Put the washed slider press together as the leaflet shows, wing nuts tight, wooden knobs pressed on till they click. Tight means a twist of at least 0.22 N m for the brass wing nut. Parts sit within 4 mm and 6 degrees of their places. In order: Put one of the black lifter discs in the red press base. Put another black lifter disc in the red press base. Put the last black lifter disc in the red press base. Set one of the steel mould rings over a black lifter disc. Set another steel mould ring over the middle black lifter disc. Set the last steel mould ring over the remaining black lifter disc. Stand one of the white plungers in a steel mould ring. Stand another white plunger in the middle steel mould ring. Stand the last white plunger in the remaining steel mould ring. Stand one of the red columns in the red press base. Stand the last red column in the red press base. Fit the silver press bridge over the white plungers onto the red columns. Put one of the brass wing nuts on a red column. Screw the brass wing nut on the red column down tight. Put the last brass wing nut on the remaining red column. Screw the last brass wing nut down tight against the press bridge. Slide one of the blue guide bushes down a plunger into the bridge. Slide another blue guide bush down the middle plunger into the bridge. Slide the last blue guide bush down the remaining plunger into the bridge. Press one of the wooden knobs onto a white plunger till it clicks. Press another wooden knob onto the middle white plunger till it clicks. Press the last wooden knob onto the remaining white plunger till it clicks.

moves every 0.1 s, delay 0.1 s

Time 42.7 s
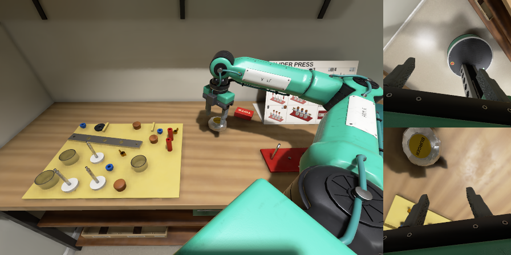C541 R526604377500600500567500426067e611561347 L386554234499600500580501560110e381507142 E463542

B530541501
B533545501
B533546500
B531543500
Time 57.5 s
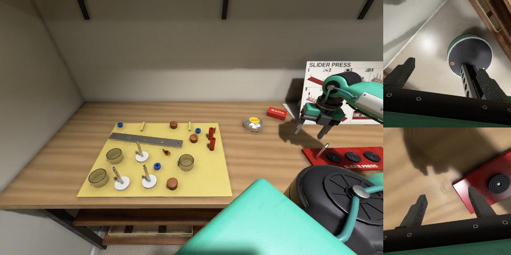C541 R615614364500600500594500467073e648560276 L386555235500600500580500560110e382507142 E463542

R449494517500494500500e494502540
R448496514501493501503
R448497511501492501500
R448496508500492500500
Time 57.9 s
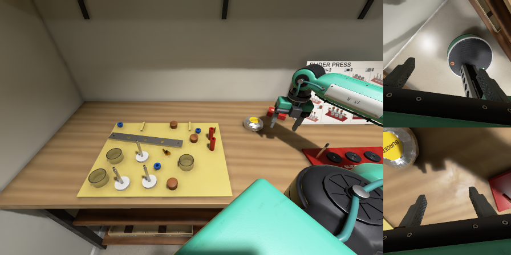C541 R592612372500600500597500477076e645560294 L386555235500600500580500560110e382507142 E463542

R447496504500493500500
R447497501500493501500
R447497498500492501500
R447498494500492500500
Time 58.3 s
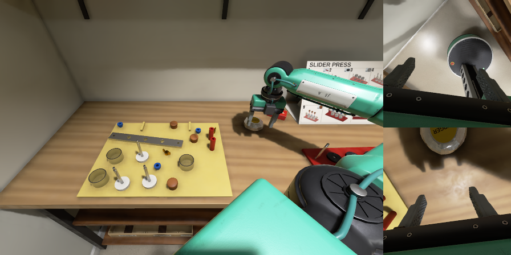C541 R569611374500600500599500488076e639560311 L386555235500600500580500560110e382507142 E463542

R447499490500492500500
R448499487500492501500
R449499484500493501500
R450500481500493501500
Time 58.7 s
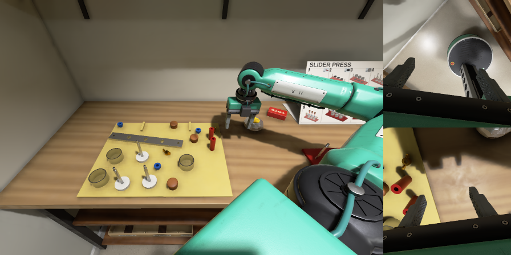C541 R546611370501600500600499500076e630560327 L386555235500600500580500560110e383507142 E463542

R451500479500493500500
R452500476500493500500
R453500473500494501500e465500532 Le500500500
R455501471500494501500e463498531
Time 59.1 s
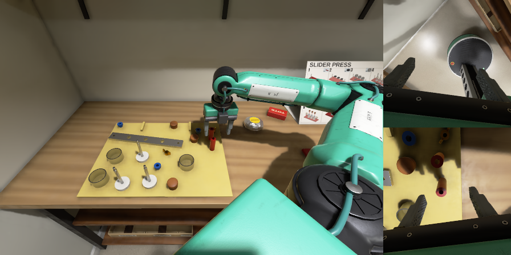C541 R524611361501600500599499510076e617562343 L386555234500600500580500560110e383507142 E463542

R456503469500494501500e460500530
R459508470500495500500
R464512472500496500500
R472515476499497501500
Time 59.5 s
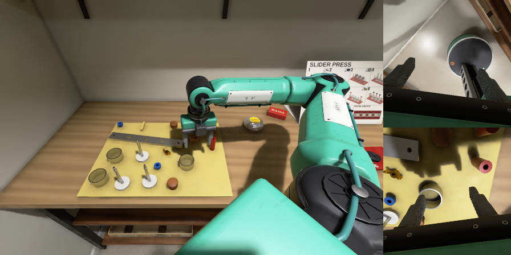C541 R506614348501600501598499518076e599562356 L386555234500600500580500560110e383507142 E463542

R481516481
R489513487500499501500
R494508493
R497504498
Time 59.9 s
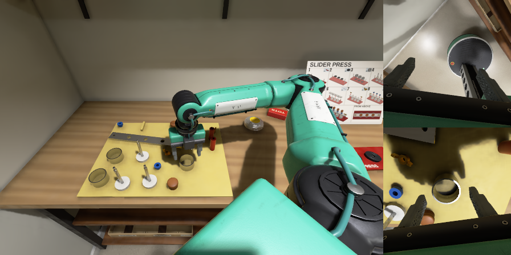C541 R498620341500600500598500521076e588565362 L387555234500600500580500560110e383508142 E463542

hold
R501500499
hold
hold
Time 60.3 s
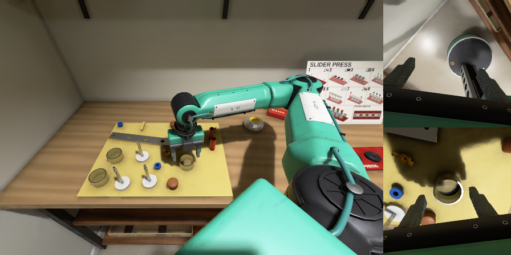C541 R497621341500600500598500521076e587566362 L387555234500600500580500560110e383508141 E463542

hold
hold
R501499500
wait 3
R502504499
R502510499
R502514499
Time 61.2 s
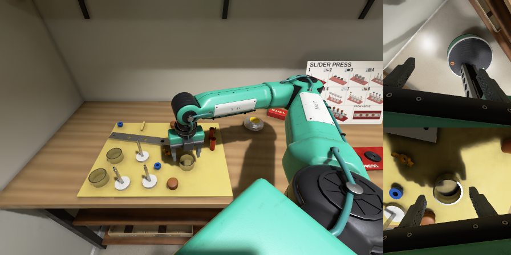C541 R498622341500600500598500521076e588566362 L387555234500600500580500560110e383508142 E463542

R501515499
R501511499
R500506499
hold
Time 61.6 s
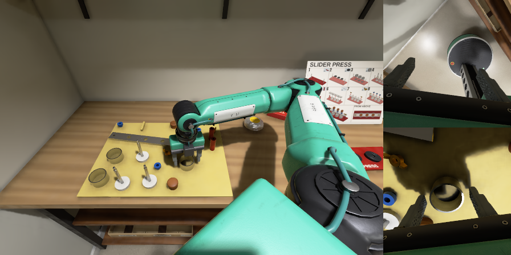C541 R498628341500600500598500521076e588569361 L386555234500600500580500560110e383508141 E463542

hold
R501499500500500500469
hold
R501500499
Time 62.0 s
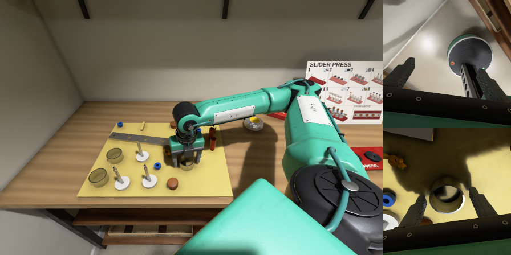C541 R498628341500600500598500521066e588569362 L387555234500600500580500560110e383508142 E463542

hold
hold
hold
R501493500e500493501
R503486501
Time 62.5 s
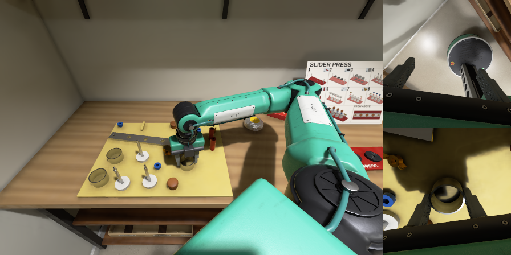C541 R498628341500600500598500521056e588569362 L386555234500600500580500560110e383508142 E463542

R512475504500501500500
R522467509500502500500
R532466513500503500500
R540469516500505500500
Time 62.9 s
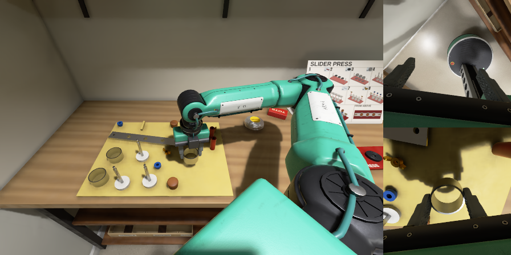C541 R503618343500600500598500519056e594563359 L387554234500600500580500560110e383507141 E463542

R545475518500506499500
R548482518500507499500
R550490518500507500500
R552496517500508500500
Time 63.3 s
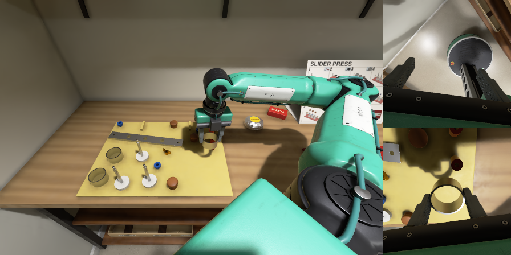C541 R521607351500600500599500511056e613561346 L386554234500600500580500560110e383507142 E463542

R553499515501509499500
R553499514501509499500
R553499513500510499500
R553499512500510499500
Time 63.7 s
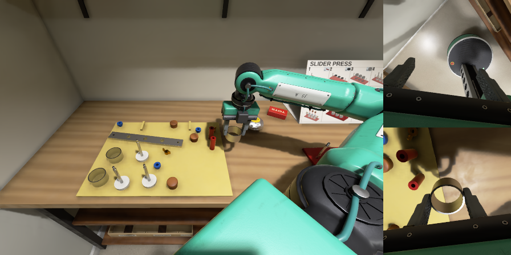C541 R544606358500600500600500498056e631561326 L386554234500600500580500560110e383507142 E463542

R553499510500510500500
R554499508500511500500e520501459
R554499507501511499500e516502460
R554499506501511499500e513501463
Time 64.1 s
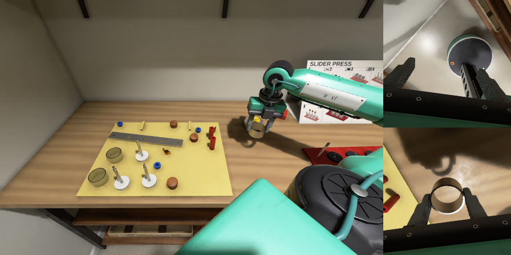C541 R568607362500600499598500482056e641561307 L386554235500600500580500560110e383507142 E463542

R554499503500511499500e511501464
R554498502500511500500e508501466
R555499501500511500500e507501468
R555500499500511499500e506500469
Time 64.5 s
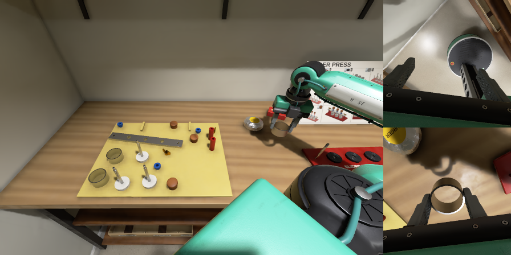C541 R592607365500600500594500466056e646561291 L386555235500600500580500560110e382507142 E463542

R554500497500511499500e504500472
R554501496500510499500e503500474
R554502494501510500500e502500476
R554503493501511500500e501499479
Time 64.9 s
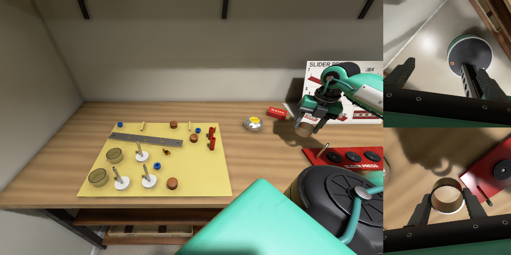C541 R616608364500600499587500451056e648561278 L386555235500600500580500560110e382507142 E463542

R554504492500510499500e501500481
R553505490500509499500e501500484
R552506489500509499500e499502483
R552506488500509499500e500501487
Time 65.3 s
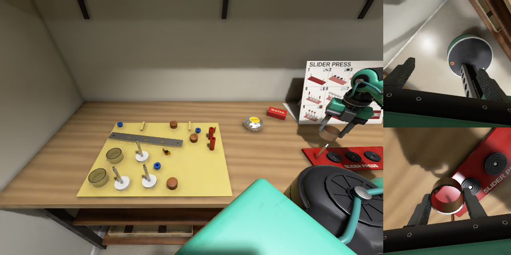C541 R639610361500600500579500438056e648562269 L386555235500600500580500560110e382507142 E463542

R551507487500508500500e499502488
R550508485500507500500e500502491
R547509485500506499500e499501493
R542508486500505499500e500502496
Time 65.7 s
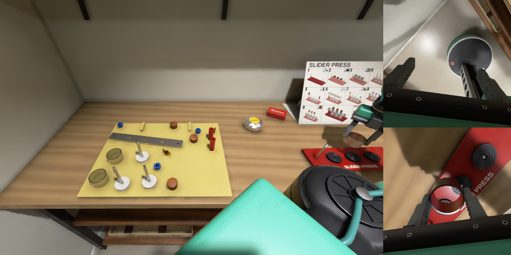C541 R662614355499600500570500429056e648563264 L386555235500600500580500560110e382507142 E463542

R535508488501504499500e500502498
R528509490501503499500e500503498
R520508492500502499500e500502500
R513508494e500504501
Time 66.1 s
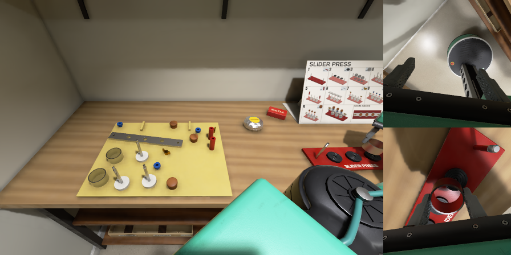C541 R678618350500600500565500424056e647563263 L386554235500600500580500560110e382507142 E463542

R507505497500501500500
R502503498
hold
R500499499
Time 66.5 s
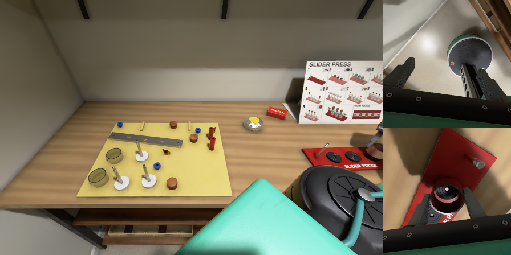C541 R682622348500600500564500423056e647565263 L386555235500600500580500560110e382507142 E463542

hold
hold
hold
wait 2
R498498499
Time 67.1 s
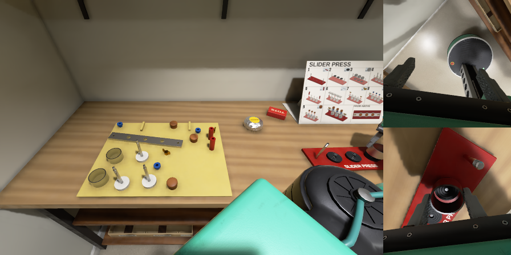C541 R682622348500600500564500423056e647565263 L386555235500600500580500560110e382507142 E463542

hold
hold
hold
R499502499
R499505499
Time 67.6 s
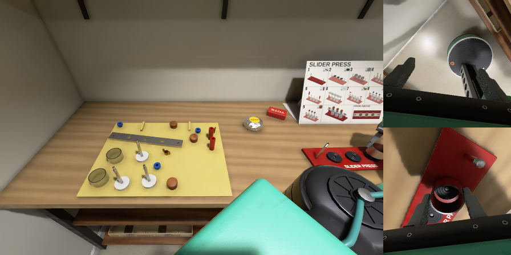C541 R682622348500600500564500423056e647565263 L386555235500600500580500560110e382507142 E463542

R499505499
R499503499
R500503499
R500504499
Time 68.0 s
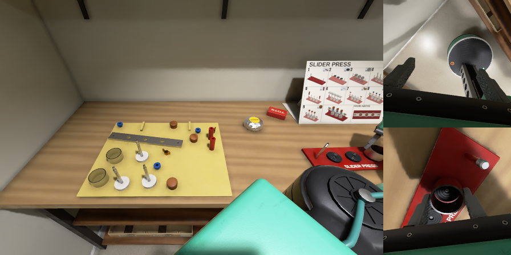C541 R682624348500600500564500423056e647566263 L386554235500600500580500560110e382507142 E463542

R499504499
R499503499
R500501499
hold
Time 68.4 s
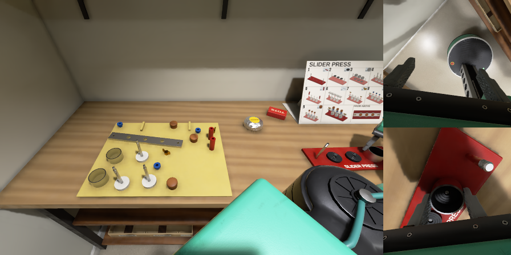C541 R682627348500600500564500423056e647566263 L386554235500600500580500560110e382507142 E463542

hold
R499499500500500500510
hold
hold
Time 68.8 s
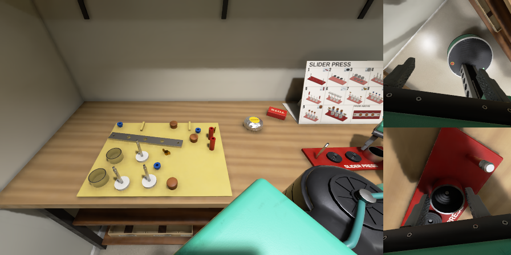C541 R682627348500600500564500423066e647566263 L386555235500600500580500560110e382507142 E463542

R500499499
R500498499
R499493499
R498486499
R492477500e500496498
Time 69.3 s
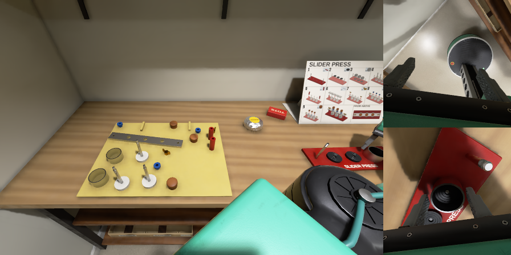C541 R682625348500600500564500423066e647566263 L386555235500600500580500560110e382507142 E463542

R482471500500499500503
R468475502500497500500
R455481503500496500506
R449485504500496500500e500496494
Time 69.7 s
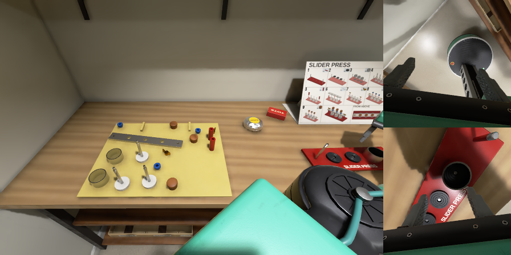C541 R671615349500600500566500425073e647563261 L386555235500600500580500560110e382508142 E463542

R448487503500496500500e500499496
R447487503500495501500e501500499
R447487503500495501500e500497503
R447488503500495501500e501499507
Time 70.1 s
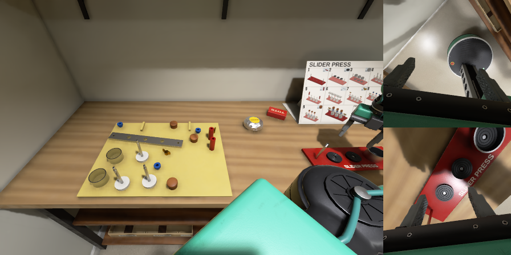C541 R649609351501600500571500430072e647561259 L386555235500600500580500560110e382507142 E463542

R446488503500494501503e500498510
R446489502500493501500e501498513
R446491502500493501500e501499516
R446494502500493501500e501498519
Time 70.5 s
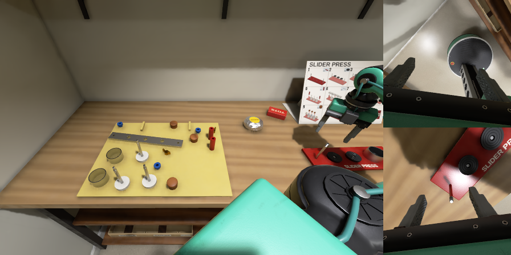C541 R625604352501600500577500437075e648560263 L386555235500600500580500560110e382508142 E463542

R446497502500493500500e501500523
R445497502500493500500e500501529
R445497501500493501500e499500531
R446498500500492501500e497500535
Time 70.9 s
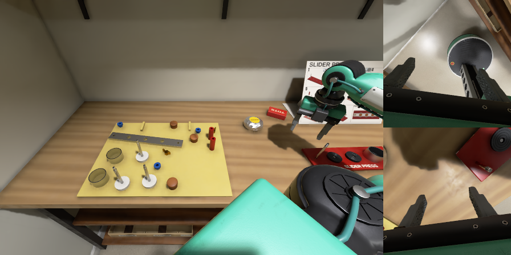C541 R601603353501600500584499445075e648560273 L386555235500600500580500560110e382507142 E463542

R446498500499492501500e496500539
R446497500500492501500e492499544
R446497500500492501500e490500546
R446498500500492501500e486501550
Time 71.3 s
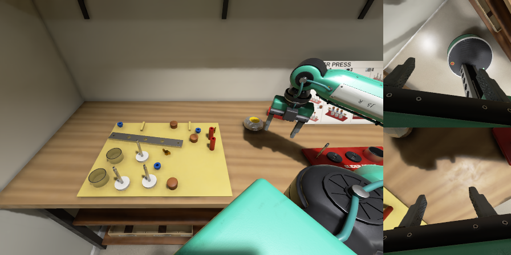C541 R578602354501600500590499456075e646560290 L386555235500600500580500560110e382507142 E463542

R446498499500492501500
R446498498500492501500
R446498498500492500500
R446498498500492500500
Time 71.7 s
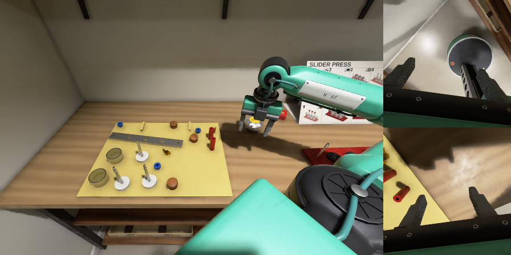C541 R554601354500600500594500467075e638560313 L386555235500600500580500560110e382507142 E463542

R446499498500492501500
R447499498500492501500
R447499498500492501500
R447498497500492501500
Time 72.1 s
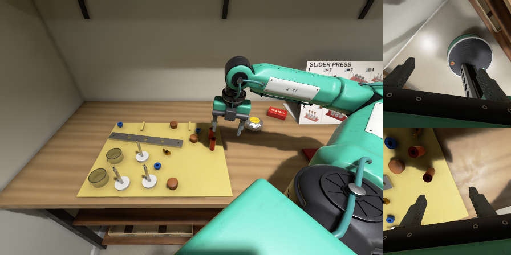C541 R530601354501600500598499479075e622561337 L386555235500600500580500560110e383507142 E463542

R447498497500492500500e450501542
R446499497500492500500e447499538
R446499496500492501500e445499533
R447499496501493501500
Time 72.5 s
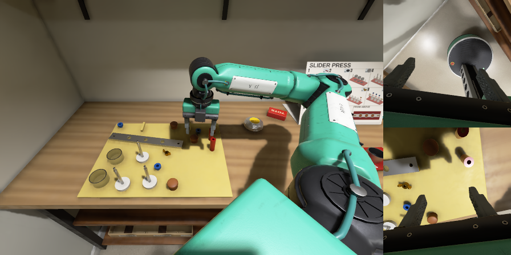C541 R506602353501600499600499491075e600562355 L386555234500600500580500560110e383508142 E463542

R447498496501493501500
R447498496500493501500
R447499496500493500500
R447499495500493500500
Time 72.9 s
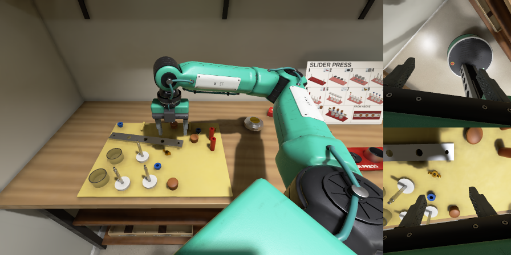C541 R483601352500600500600500502075e575562366 L387555234500600500580500560110e383508141 E463542

R448499495500494501500e445497508
R448499495500494501500e446497504
R448498495501494501500e447498501
R448498495501495501500e446497497
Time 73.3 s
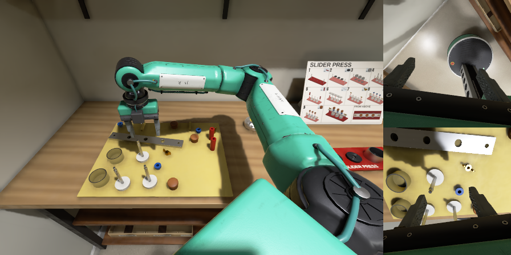C541 R459601350501600499599499512075e551561370 L387555234500600500580500560110e383508141 E463542

R449501496500495501500
R454510496500496501500
R460519496500497501500
R469529497501498501500
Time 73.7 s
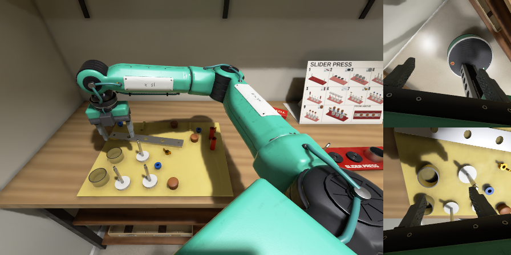C541 R437603348501600499598499518075e529561368 L387554234500600500580500560110e384507141 E463542

R476535498501498501500
R484532499
R491525500
R497516500
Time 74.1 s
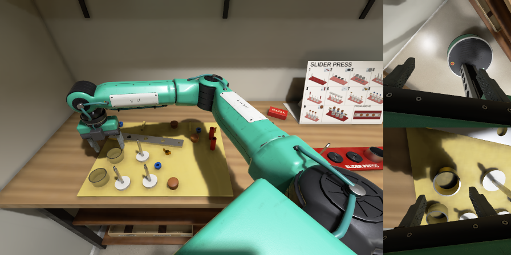C541 R427617347501600500598499521075e518567365 L387554234500600500580500560110e384507141 E463542

R499508500
R500503500
R501501499
hold
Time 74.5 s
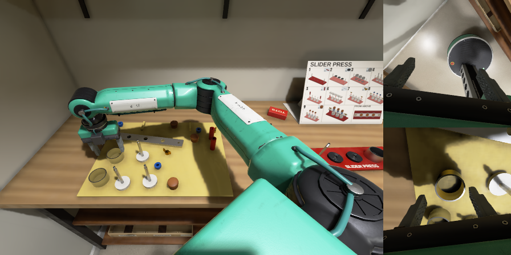C541 R426621347500600500598500520075e517569364 L387554234500600500580500560110e384507141 E463542

hold
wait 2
R502499500
R503499501
hold
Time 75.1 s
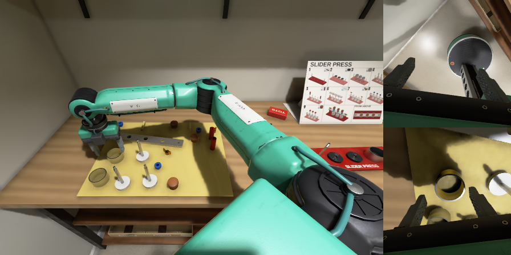C541 R426621347500600500598500521075e517570364 L387554234500600500580500560110e384507141 E463542

hold
hold
R503504502
R505508505
R504513505
